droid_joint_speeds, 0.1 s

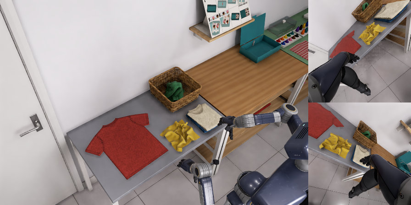R joints 15 86 -76 99 51 -98 76, 491 -2 1014, 0 0 -100, 100 0 0, 96, tips 15 -12 123, 21 106 124, 4 106 125, -13 107 122, -28 104 102. L joints 88 42 -66 129 46 -97 13, 380 310 948, 0 0 -100, -100 0 0, 96, tips 15 12 123, 21 -106 124, 4 -106 125, -13 -107 122, -28 -104 102. Torso joints 551. Base. Camera -265 856 2389, 61 -31 -73, -45 -89 0

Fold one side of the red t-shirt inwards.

[0.00, 0.00, 0.00, 0.00, 0.00, 0.00, 0.00, 0.00, 0.000, 0.000, 0.000, 0.000, 0.000, 0.000, 0.000, 0.000, 0.000, 0.000, 0.000, 0.000, 0.000, 0.000, 0.000, 0.00, 0.00, 0.00, 0.00, 0.00, 0.00, 0.00, 0.00, 0.000, 0.000, 0.000, 0.000, 0.000, 0.000, 0.000, 0.000, 0.000, 0.000, 0.000, 0.000, 0.000, 0.000, 0.000, 0.000, 0.082, 0.082, 0.04]
